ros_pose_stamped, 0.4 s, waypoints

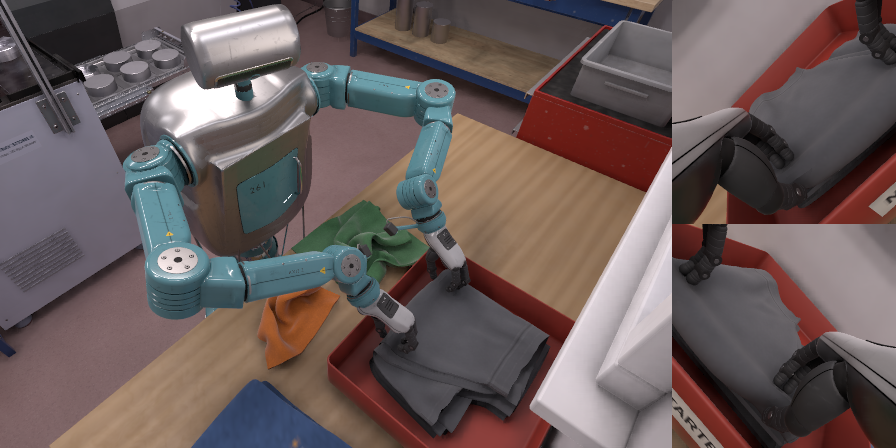R 621 -89 71, 8 1 -100, 98 18 8, 28, tips 14 25 124, 21 68 125, 4 67 125. L 619 100 71, 9 -2 -100, -99 6 -9, 30, tips 15 -24 124, 21 -68 125, 4 -69 125. Base. Camera 806 -478 867, -45 50 -74, 74 67 0
right_pose: {position: {x: 0.6214, y: -0.0894, z: 0.0707}, orientation: {x: 0.639, y: 0.768, z: 0.030, w: 0.025}}
right_gripper: {position: 0.0277}
right_thumb: {thumb_x: 0.0139, thumb_y: 0.0248, thumb_z: 0.1244}
right_index: {index_x: 0.0214, index_y: 0.0677, index_z: 0.1254}
right_middle: {middle_x: 0.0039, middle_y: 0.0673, middle_z: 0.1254}
left_pose: {position: {x: 0.6193, y: 0.1004, z: 0.0711}, orientation: {x: -0.684, y: 0.728, z: -0.037, w: 0.026}}
left_gripper: {position: 0.0301}
left_thumb: {thumb_x: 0.0146, thumb_y: -0.0235, thumb_z: 0.1242}
left_index: {index_x: 0.0212, index_y: -0.0682, index_z: 0.1250}
left_middle: {middle_x: 0.0042, middle_y: -0.0690, middle_z: 0.1250}
base: {forward: 0.0000, left: 0.0000, turn_left: 0.000}

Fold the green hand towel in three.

right_pose: {position: {x: 0.6169, y: -0.0893, z: 0.0748}, orientation: {x: 0.639, y: 0.769, z: 0.014, w: 0.008}}
right_gripper: {position: 0.0382}
right_thumb: {thumb_x: 0.0149, thumb_y: 0.0189, thumb_z: 0.1243}
right_index: {index_x: 0.0214, index_y: 0.0753, index_z: 0.1254}
right_middle: {middle_x: 0.0039, middle_y: 0.0756, middle_z: 0.1254}
left_pose: {position: {x: 0.6146, y: 0.0999, z: 0.0750}, orientation: {x: -0.684, y: 0.729, z: -0.017, w: 0.010}}
left_gripper: {position: 0.0398}
left_thumb: {thumb_x: 0.0147, thumb_y: -0.0183, thumb_z: 0.1243}
left_index: {index_x: 0.0213, index_y: -0.0753, index_z: 0.1250}
left_middle: {middle_x: 0.0042, middle_y: -0.0752, middle_z: 0.1250}
